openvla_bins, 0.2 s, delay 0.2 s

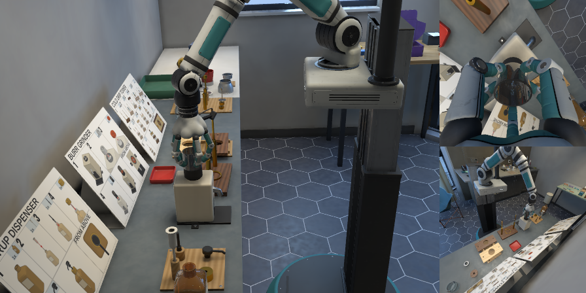R -86 39 1446, 5 90 43, -18 43 -88, 52, tips 0 -33 146, 33 -11 146, 20 28 146, -20 27 146, -32 -11 146. Base. Camera 864, -4 -90 -43

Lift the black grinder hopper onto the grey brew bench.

128 128 128 124 57 94 59 128 128 128 128 128 128 128 128 128 128 128 128 128 128 128 128 128 128
